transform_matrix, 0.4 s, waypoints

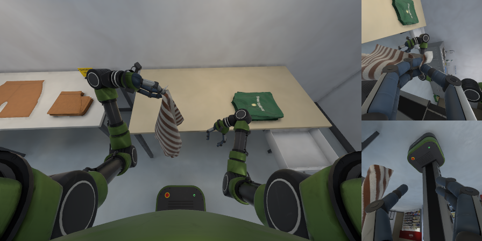R 428 -210 959, -42 29 -86, -52 -86 -4, 56, tips 0 -37 145, 12 36 147, -12 36 146. L 475 77 1342, 0 -88 -47, -36 -44 82, 0, tips 0 5 142, 12 -7 145, -12 -5 143. Base. Head 0 57. Camera 104 0 1714, 54 0 -84, 0 -100 0
right matrix: 0.747 -0.516 -0.419 0.428 -0.429 -0.856 0.288 -0.210 -0.507 -0.036 -0.861 0.959; gripper: 0.056; thumb: 0.000 -0.037 0.145; index: 0.012 0.036 0.147; middle: -0.012 0.036 0.146
left matrix: 0.932 -0.362 -0.004 0.475 -0.174 -0.439 -0.882 0.077 0.318 0.822 -0.472 1.342; gripper: 0.000; thumb: 0.000 0.005 0.142; index: 0.012 -0.007 0.145; middle: -0.012 -0.005 0.143
base: 0.000 0.000 0.000
head: 0.001 1.002

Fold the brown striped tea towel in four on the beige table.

right matrix: 0.567 -0.670 -0.480 0.475 -0.455 -0.740 0.496 -0.207 -0.687 -0.063 -0.724 0.986; gripper: 0.057
left matrix: 0.923 -0.381 -0.046 0.464 -0.218 -0.422 -0.880 0.047 0.316 0.823 -0.473 1.323; thumb: 0.000 -0.016 0.129; index: 0.012 0.010 0.135; middle: -0.012 0.011 0.135
head: -0.001 1.003
